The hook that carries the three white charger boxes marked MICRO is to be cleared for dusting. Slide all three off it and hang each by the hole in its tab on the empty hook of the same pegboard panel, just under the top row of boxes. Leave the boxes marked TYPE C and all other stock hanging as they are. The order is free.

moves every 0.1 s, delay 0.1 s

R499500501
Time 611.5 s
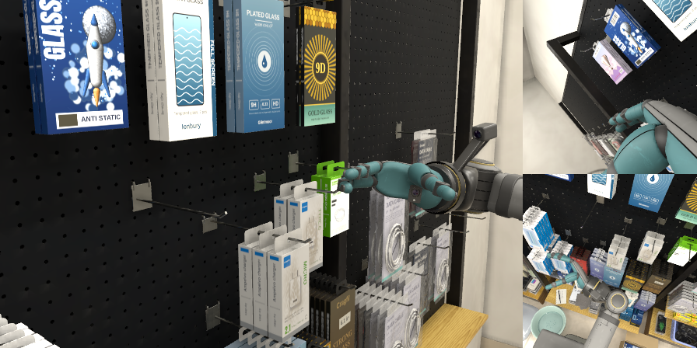C510 R536525371475496403404488525081t513490603i518589604m503590605e622551352

Rt500499500i500502500
Rt500493497i500508496m500505498
Rt500486493i500514492m500512493
Rt499484489i500521486m500517488
Rt500486489i500515489m500512491
Rt500492492i500511491m500510492
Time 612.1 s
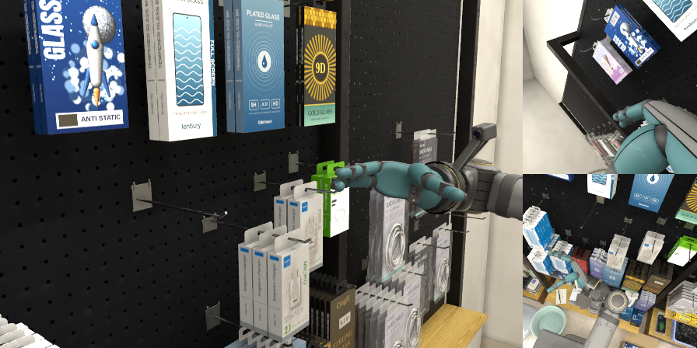C510 R536525371475496403404488525081t512480599i518597601m503598601e622551352

Ri500507493
Ri500506494
Ri500504495
R500500501i500503496
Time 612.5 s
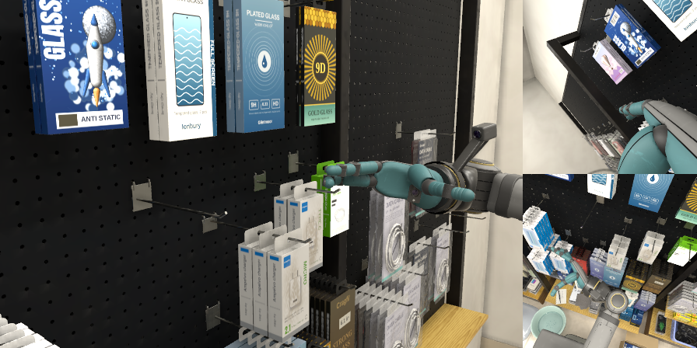C510 R536525371475496403404488525081t512469589i517610592m503610591e622551352

R500503501i501502497e500504500
R500510501i501502497e500511500
R499519501i500502497e500519500
R499527501i500502496e501524500
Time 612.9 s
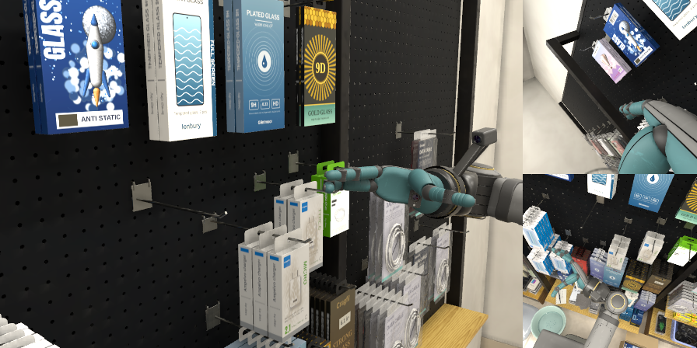C510 R536527371475496403404488525081t512469589i518610592m503611591e622552352

R499530501e501525500
R500528501e501525500
R500525501i500499500e500524500
R500523501e500524500
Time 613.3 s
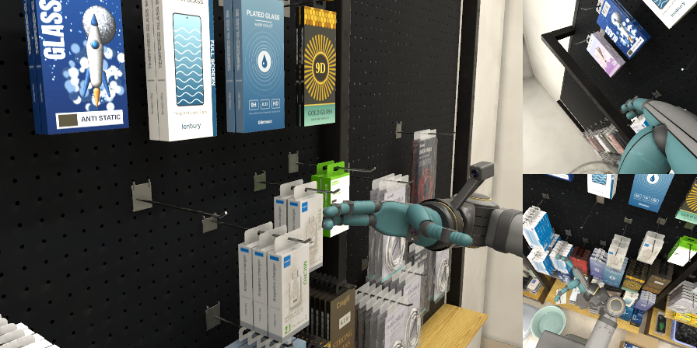C510 R536538371475496403404488525081t512469589i518612589m503611591e623561352

R499520501e499523500
R499514501e498520500
hold
hold
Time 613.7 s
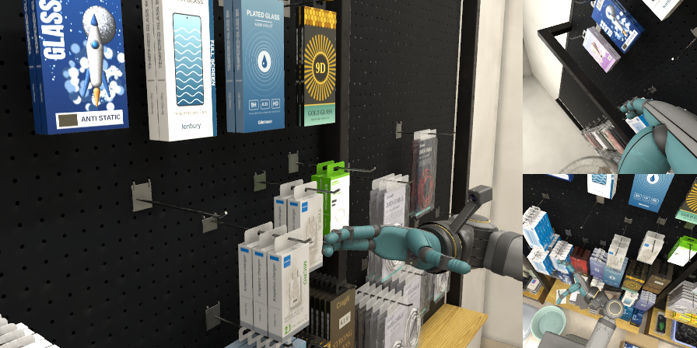C510 R536544371475496403404488525081t512469589i518610590m503611591e622570352

hold
hold
hold
hold
Re493497492
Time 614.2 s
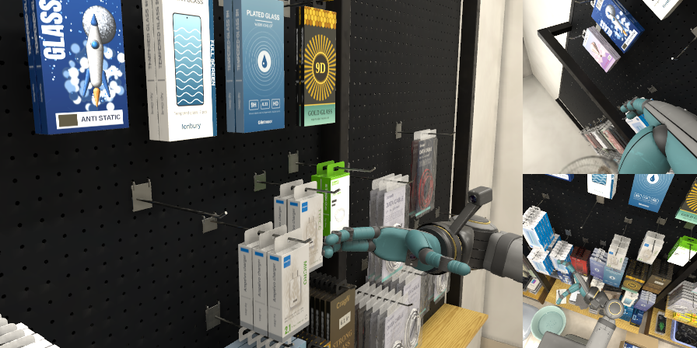C510 R536545371475496403404488525081t512469589i518610590m503611591e622571352

Re484493485
Re478491480
Re477492482
Re478494484
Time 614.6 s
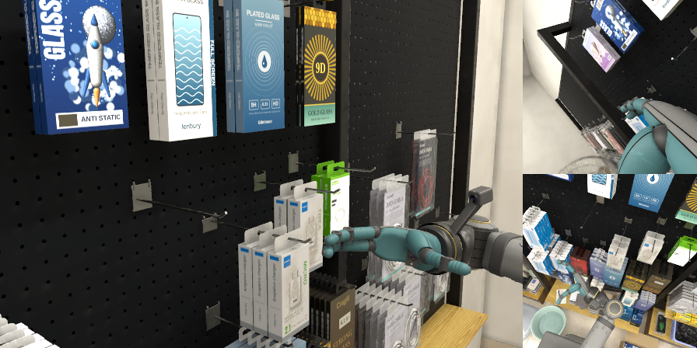C510 R536544371475496403404488526081t512469589i518610590m503611591e617569348

Re479495486
Re480496488
Re481497489
Re482498490
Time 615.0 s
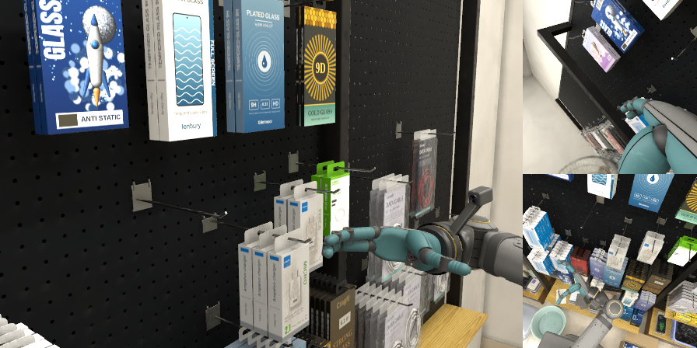C510 R536545371475496403404488526081t512469589i518610590m503611591e609567342

Re482499491
Re483499492
Re484499493
Re484499493
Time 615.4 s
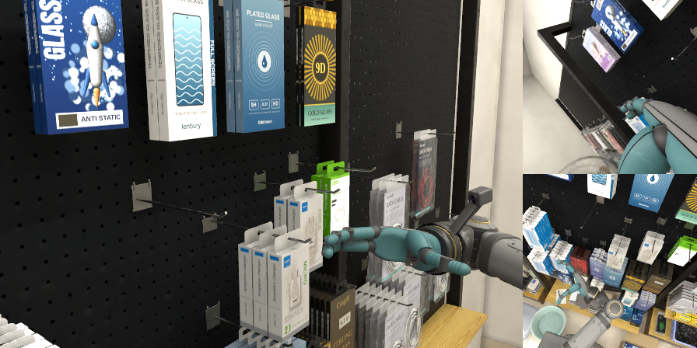C510 R536545371475496403404488525081t512469589i518610590m503611591e603566339

Re483500493
Re483501494
Re483501494
R500500500e482501494
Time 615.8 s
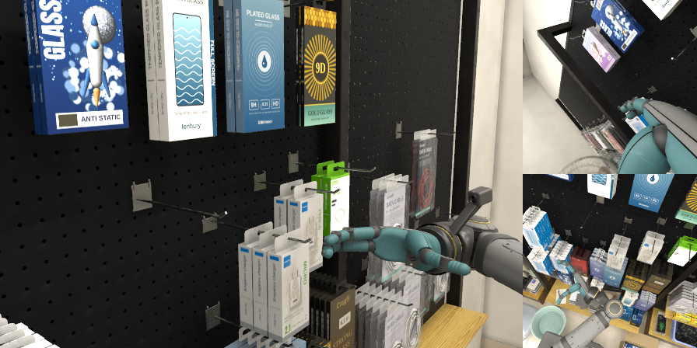C510 R536545371475496403404488525081t512469589i518610590m503611591e597566337

R500501501500501500500t500504504i500494504m500496504e483502495
R499502504500503499500m500495504e489502495
R500504508500507498500t500504504i500495504m500495504
R500506512500511497500i500496503m500494504
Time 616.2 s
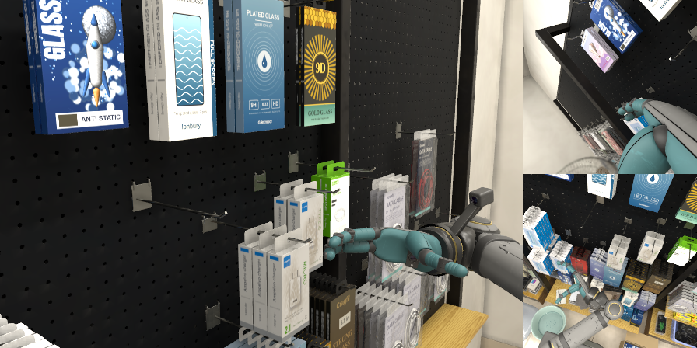C510 R536545372473496404405488528081t512472592i518605593m503607594e591567335

R501508516500515497500i500496503m500495504
R500509518500518497500t500502501
R501510520501520496500t500503502
R500510520501520495500t500503502i500499501
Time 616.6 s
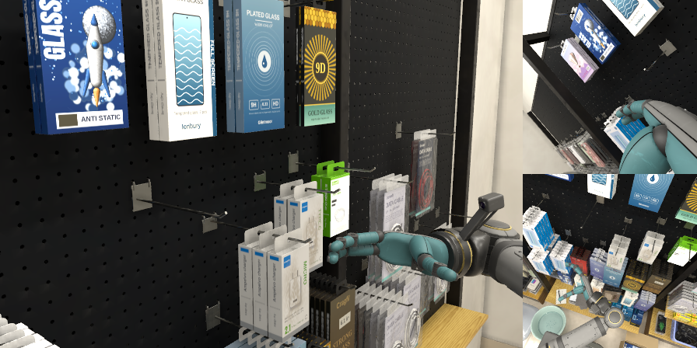C510 R535548377457497410410492543081t512474594i518601596m503602598e590568331

R500510520501520495500t501500500m500499500
R500511520500521496500t500505503i500495503m500497501
R500511519500521496500t500501501i501500500m500499500
R500511519500521495500t500504502i500497501m500498500
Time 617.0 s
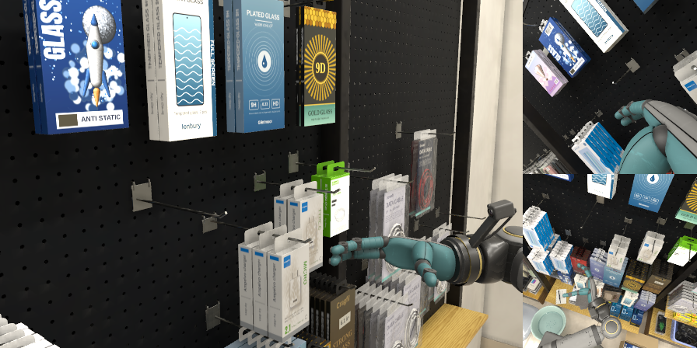C510 R535552385432501426426496568081t513479597i518598599m503600599e588569326

R499510519501521495500t500499500i500502499m500502500
R499510520501521495500t500499499e481511484
R499510519500521496500t500498499m500502500e476513485
R499511520500521495500e477514486
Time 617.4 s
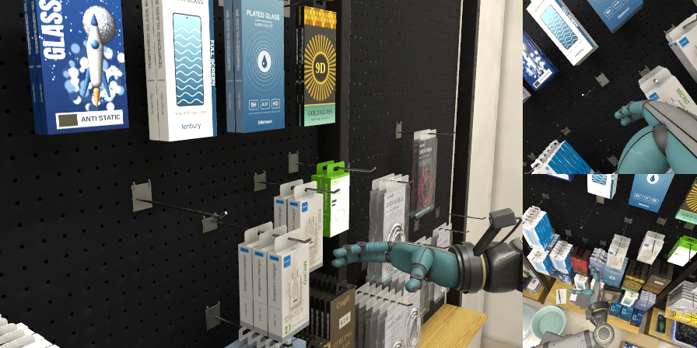C510 R534556393415506447447500585081t513479597i518600598m503601599e584573320

R499511519500521495500e481514486
R499510519500521495500e483514486
R498510519501521496500e482515486
R498511519501521496500e482517487
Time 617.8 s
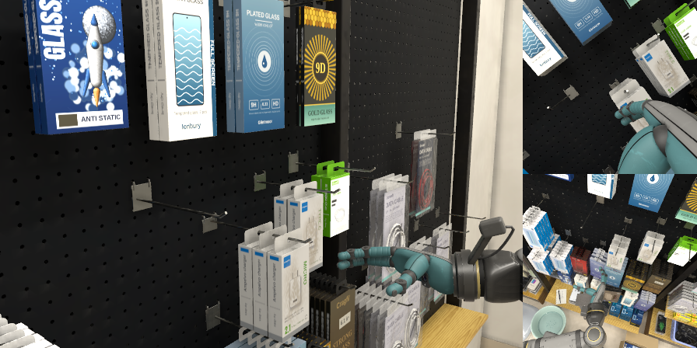C510 R534560400405512471471502596081t513478597i518600598m503601599e576578315

R498511519501520495500e481518488
R498511519500521495500
R497510519500521495500
R497510519500521496500
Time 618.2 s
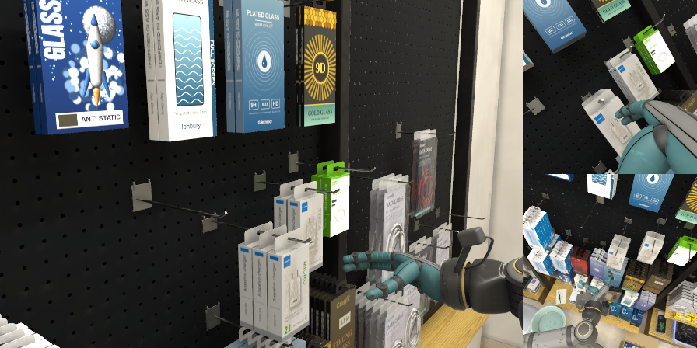C510 R533565408402517497498502600081t513478597i518600598m503601599e569584311

R497511519500521496500e477522494
R497511519500521496500e476523497
R497511519501521495500e475524499
R497510519501521495500e476524501
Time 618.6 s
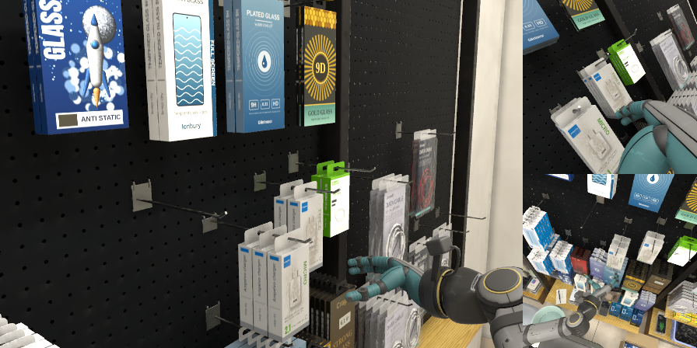C510 R532569416405523524524501597081t513478597i518600598m503601599e561592308

R497510519500521495500e475525504
R497510518500521496500e476525505
R496509515500520496500e481523504
R496506510500519496500e486520502
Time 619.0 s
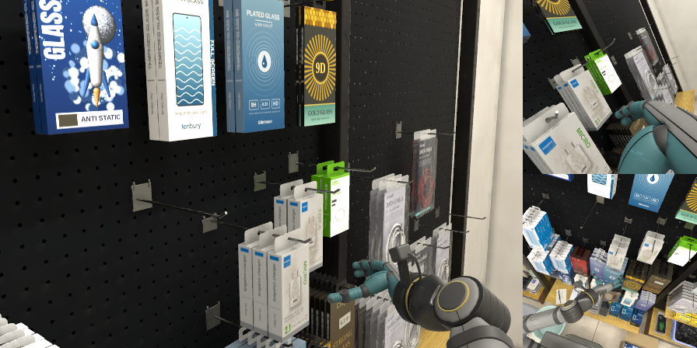C510 R531573423417528548549499587081t513478597i518600598m503601599e552601309

R495506510500516496500e491513502
R492509516500510498500e499498502
R489513521e504488503
R488513520500501500500e502489505
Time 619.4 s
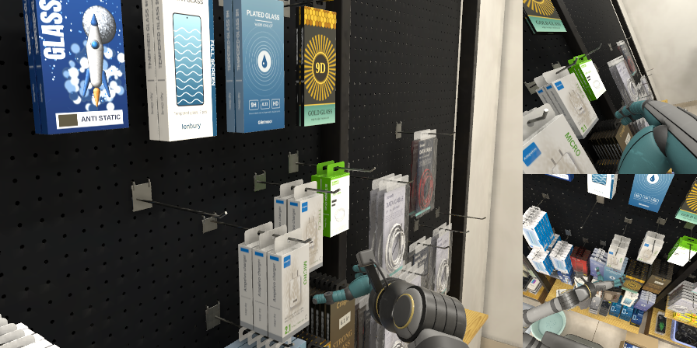C510 R530575427427531561564496577081t513478597i518600598m503601599e548605310

R490509514
R494504507
hold
hold
